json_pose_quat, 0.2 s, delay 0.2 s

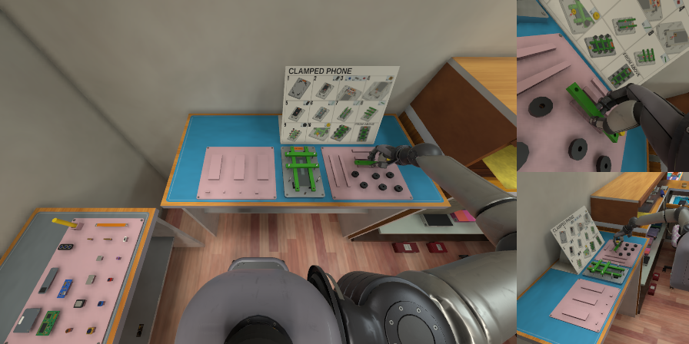R 506 -455 34, 0 0 -100, 100 -1 0, 11, tips 13 27 104, 19 51 105, 5 50 105, -8 34 51. Base. Head 0 59. Camera 118 -3 602, 52 0 -86, 0 -100 0
{"arm": {"position": [0.506, -0.455, 0.034], "rotation": [0.001, -0.709, -0.705, -0.002], "gripper": 0.011, "thumb": [0.013, 0.027, 0.104], "index": [0.019, 0.051, 0.105], "middle": [0.005, 0.050, 0.105], "ring": [-0.008, 0.034, 0.051]}, "base": [0.000, 0.000, 0.000], "head": [0.002, 1.029]}

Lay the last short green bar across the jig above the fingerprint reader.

{"arm": {"position": [0.506, -0.455, 0.040], "gripper": 0.000, "thumb": [0.015, 0.045, 0.098], "index": [0.018, 0.043, 0.103], "middle": [0.004, 0.042, 0.102], "ring": [-0.008, 0.034, 0.049]}}
